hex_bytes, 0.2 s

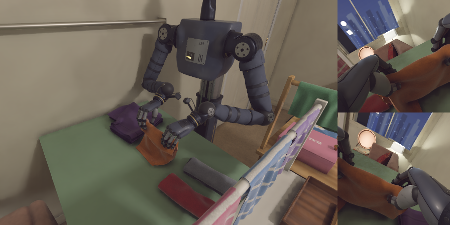R -89 503 680, -14 89 -44, -70 -41 -59, 16, tips 15 32 124, 21 62 125, 4 62 125, -13 58 122, -27 59 109. L 1 504 573, -46 89 -7, 70 41 59, 9, tips 16 -31 125, 22 -56 127, 4 -54 128, -13 -49 122, -27 -49 109. Base. Camera 1441, 1 53 85, 100 -3 0

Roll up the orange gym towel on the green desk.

8037B17D08D9803837FD88008008008008008008008008008008008008008008008158507D67197F97CBFF9800800800800800800800800800800800800800800800800800800
